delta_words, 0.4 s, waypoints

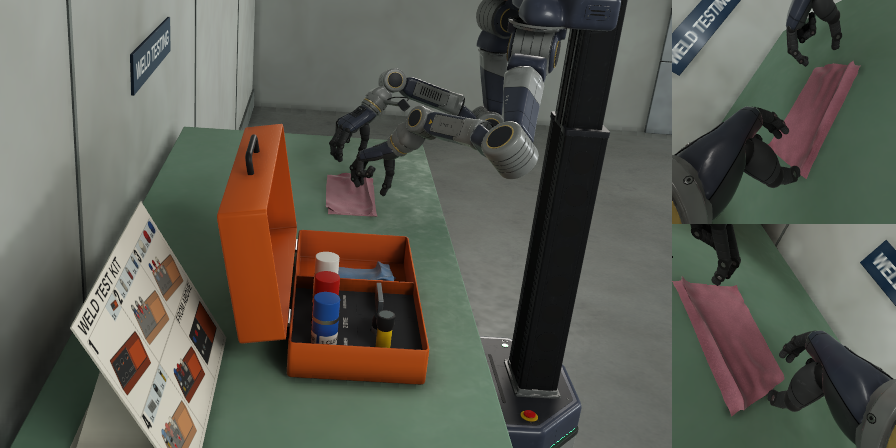R 90 767 2232, -9 100 -3, -83 -9 -55, 54, tips 15 12 124, 23 82 125, 7 82 125, -10 40 66, -21 39 59. L 142 767 2011, -9 100 2, 83 9 -55, 54, tips 15 -12 124, 24 -81 126, 6 -82 126, -10 -41 66, -21 -40 59. Base. Camera 837, 3 40 92, 100 -7 0

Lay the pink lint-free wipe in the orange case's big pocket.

R left 37 near 1 tipaway 2 ccw 25 tipright 3 open 1t500500500i500500500m500500500r500500500l501500500 L right 3 away 9 tipnear 2 cw 25 tipright 3 open 1t500501500i500500500m499500500r500500500l500500500 B500500500
